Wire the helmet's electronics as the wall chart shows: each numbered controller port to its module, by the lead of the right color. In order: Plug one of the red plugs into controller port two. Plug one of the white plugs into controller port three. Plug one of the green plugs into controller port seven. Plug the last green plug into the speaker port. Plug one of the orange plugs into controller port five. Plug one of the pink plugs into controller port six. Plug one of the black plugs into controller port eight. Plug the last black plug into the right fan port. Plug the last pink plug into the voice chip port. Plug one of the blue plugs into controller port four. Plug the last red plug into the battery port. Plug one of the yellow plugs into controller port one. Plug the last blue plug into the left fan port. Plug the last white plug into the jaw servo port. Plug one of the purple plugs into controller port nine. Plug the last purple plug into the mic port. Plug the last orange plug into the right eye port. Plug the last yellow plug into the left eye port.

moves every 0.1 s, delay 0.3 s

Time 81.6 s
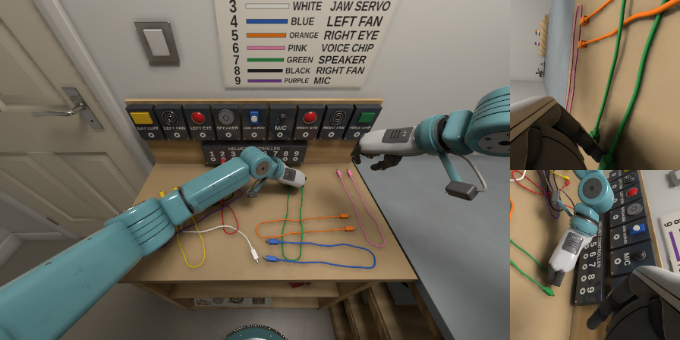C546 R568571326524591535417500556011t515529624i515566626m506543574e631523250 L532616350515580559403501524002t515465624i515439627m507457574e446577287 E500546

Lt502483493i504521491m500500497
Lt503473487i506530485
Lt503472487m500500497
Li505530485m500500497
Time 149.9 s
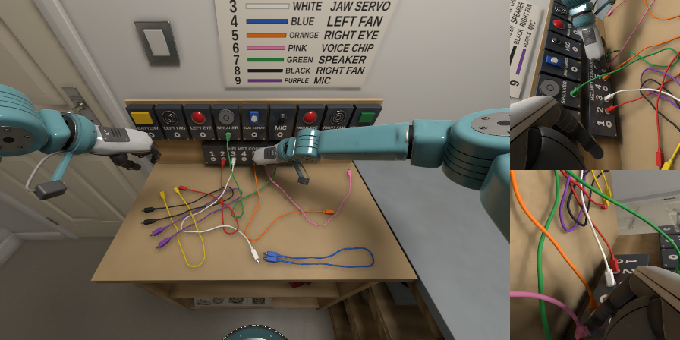C546 R508605364503578563400500505000t515536624i517557626m506536572e585537297 L433570325476591535418500442011t516471624i515434626m506457574e373551254 E500546

R502503505499495500500
R505502509500494500500
R506498511e487480503
R504498511e494492501
R503499510e495496501
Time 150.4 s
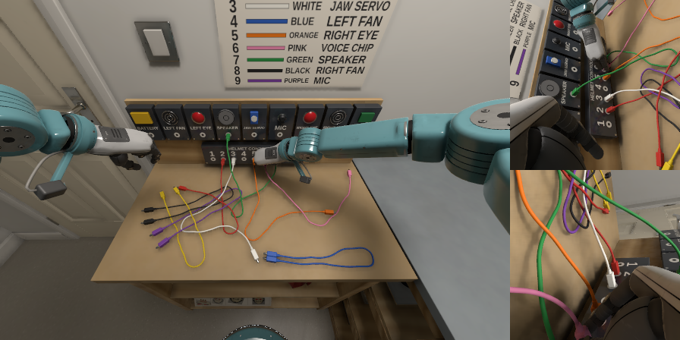C546 R508605364499578562400500498000t516536624i517557626m506536572e582531298 L433570325476591535418500442011t516471624i515434626m506457574e373551254 E500546

R501500507e496499501
R501501506501503499500e500507501
R500502506501506499500e508519499
R501502507501507500500e508521499
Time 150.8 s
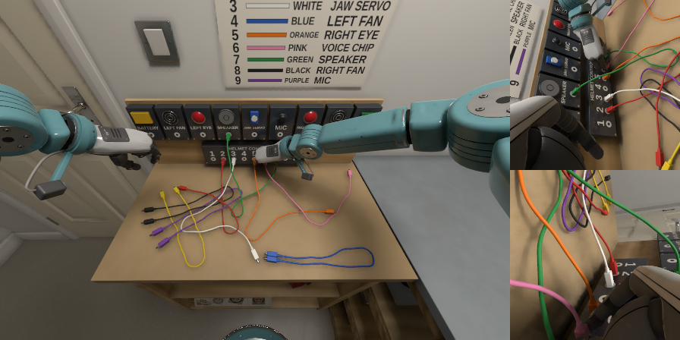C546 R508604365498578563400500498000t517537624i517557626m506536572e579528299 L433570325476591535418500442011t516471624i515434626m506457574e373551254 E500546

R502503507501505500500e505515499
R503505506501501500500e500503500
R504505505501495500500e488482503
R503505504500494500500
